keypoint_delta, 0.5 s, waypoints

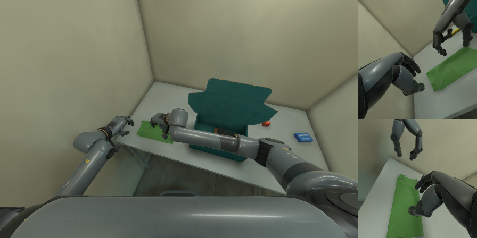R -113 584 357, -11 99 7, -80 -13 59, 52, tips 16 13 123, 27 81 124, 6 81 124, -13 40 66. L -272 557 339, 10 94 34, -27 35 -90, 29, tips 17 -24 123, 26 -70 124, 6 -70 124, -15 -70 121. Base. Head 0 54. Camera 679, 0 81 58, 100 0 0

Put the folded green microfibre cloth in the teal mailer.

R458555537542493502511511464t500498500i500502500m500502500r500500500 L500500500499502496501499505t500500500i500500500m500500500r500500500 B500500500
